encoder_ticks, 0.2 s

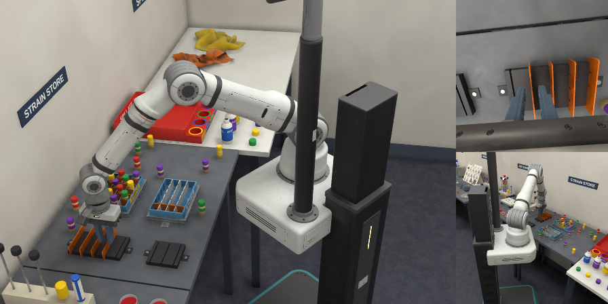R joints -65 54 83 0 42 -61, 329 567 57, 0 1 -100, 81 58 1, 20. Torso joints 532. Base. Camera -846 1051 1190, 63 -52 -57, -66 -75 -4
1313,2663,2994,2049,2529,1351,20,532,0,0,2048

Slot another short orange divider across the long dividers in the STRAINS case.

1309,2674,2990,2037,2523,1357,20,532,0,0,2048
